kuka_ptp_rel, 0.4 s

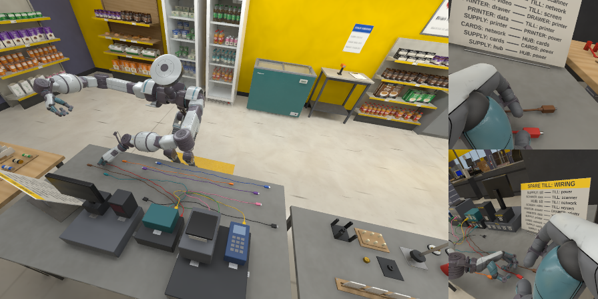R joints 116 97 -67 91 145 -77 -3, 564 -558 306, -21 73 -65, 96 27 0, 10, tips 24 36 133, 26 80 135, 9 54 92. L joints 123 13 -106 106 24 -51 141, 691 -316 28, 2 -72 -69, -100 -3 0, 12, tips 24 -35 133, 26 -81 135, 9 -55 93. Torso joints 292. Base. Camera 1385 665 1013, -74 -10 -67, -21 97 9

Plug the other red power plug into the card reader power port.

R: GRIP(10.3)
L: PTP_REL {A1 -2.06, A2 -2.28, A3 -0.64, A4 -3.03, A5 -2.20, A6 1.12, A7 0.53}
L: GRIP(12.3)
